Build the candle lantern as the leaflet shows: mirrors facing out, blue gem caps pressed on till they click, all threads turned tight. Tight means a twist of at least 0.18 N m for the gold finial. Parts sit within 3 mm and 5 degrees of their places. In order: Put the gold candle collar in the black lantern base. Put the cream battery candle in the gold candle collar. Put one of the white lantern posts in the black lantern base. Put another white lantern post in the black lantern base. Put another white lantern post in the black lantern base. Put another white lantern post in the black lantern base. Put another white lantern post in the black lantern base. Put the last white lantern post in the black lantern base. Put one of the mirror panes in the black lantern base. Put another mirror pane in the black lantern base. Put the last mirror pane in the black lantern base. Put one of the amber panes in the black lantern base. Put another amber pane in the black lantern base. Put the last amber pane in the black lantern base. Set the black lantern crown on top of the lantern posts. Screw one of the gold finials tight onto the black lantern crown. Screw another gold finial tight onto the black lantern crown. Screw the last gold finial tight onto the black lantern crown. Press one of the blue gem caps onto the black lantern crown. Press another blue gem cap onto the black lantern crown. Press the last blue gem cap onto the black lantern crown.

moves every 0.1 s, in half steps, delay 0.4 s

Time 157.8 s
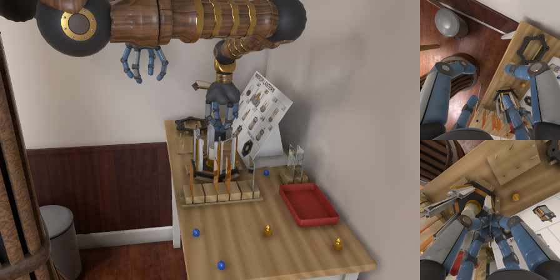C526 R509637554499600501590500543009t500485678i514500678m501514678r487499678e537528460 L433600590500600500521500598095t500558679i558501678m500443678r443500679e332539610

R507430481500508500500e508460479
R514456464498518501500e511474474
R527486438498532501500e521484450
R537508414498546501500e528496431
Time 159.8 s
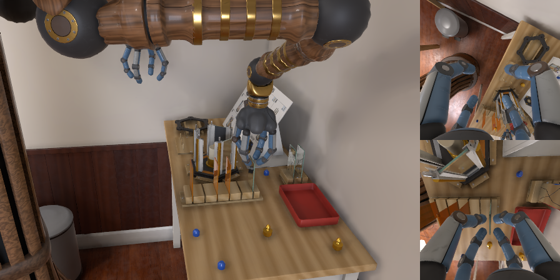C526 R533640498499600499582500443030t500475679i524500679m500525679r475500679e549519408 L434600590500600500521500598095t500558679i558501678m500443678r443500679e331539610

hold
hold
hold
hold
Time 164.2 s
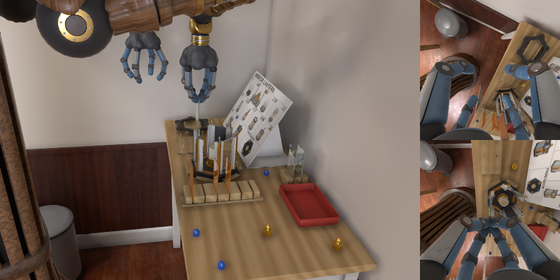C526 R487602536498600499582501443004t500488677i512500678m501511678r489499678e537498451 L433600590500600500521500598095t500558679i558501678m500443678r443500679e332539610

hold
R501500496
hold
R499498496
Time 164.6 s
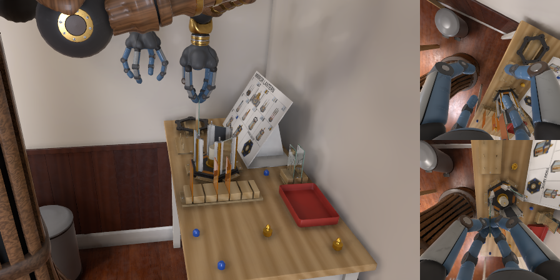C526 R487603536498600499582501443004t500488677i512500678m501511678r489499678e538499451 L433600590500600500521500598095t500558679i558501678m500443678r443500679e332539610

hold
Ri483494489r518507489
R499500496502500499500
R499502496504500499500
R499504496
R499508496
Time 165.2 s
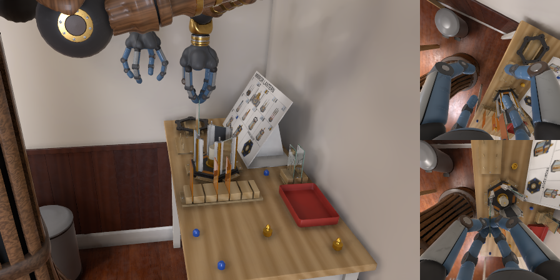C526 R487603536498600499582501443004t500488677i512500678m501511678r489499678e538499450 L433600590500600500521500598095t500558679i558501678m500443678r443500679e332539610

R499512498
R499512498
R501508496
R501504496
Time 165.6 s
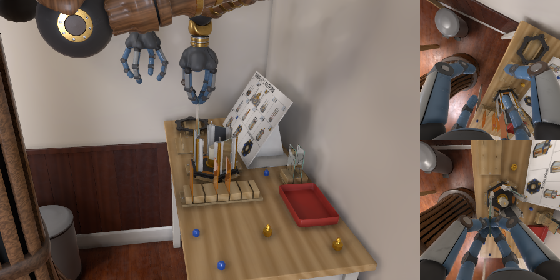C526 R487604536498600500582502443004t500488677i512500678m501511678r489499678e538499450 L433600590500600500521500598095t500558679i558501678m500443678r443500679e332539610

hold
Ri483493490r518508489
hold
hold
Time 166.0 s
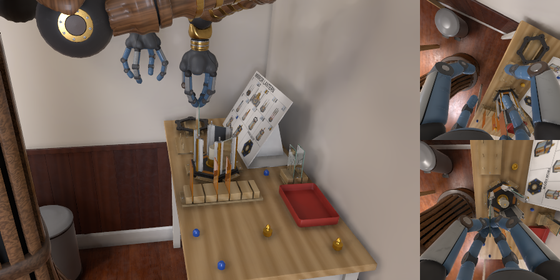C526 R487606536498600500582502443004t500488677i512500678m501511678r489499678e538501450 L433600590500600500521500598095t500558679i558501678m500443678r443500679e332539610

hold
R499496498
hold
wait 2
R499516496
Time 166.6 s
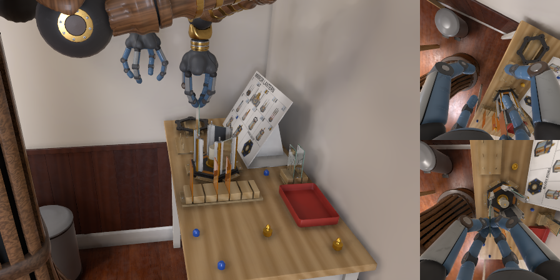C526 R487606536498600501582502443004t500488677i512500678m501511678r489499678e538501450 L433600590500600500521500598095t500558679i558501678m500443678r443500679e332539610

R499536496i483492489m496481488
R499554498e500532515
R499566498e499536517
R499572496
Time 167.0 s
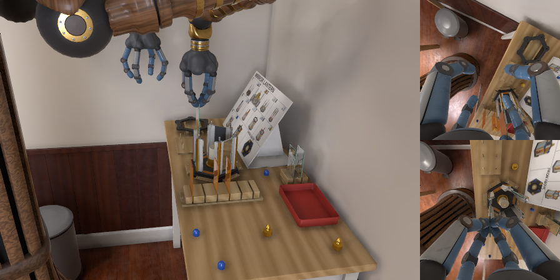C526 R487608536498600500582502443004t500488677i512500678m501511678r489499678e538502451 L433600590500600500521500598095t500558679i558501678m500443678r443500679e332539610

R499572496
R499564496
R499554496e498534513
R501538496
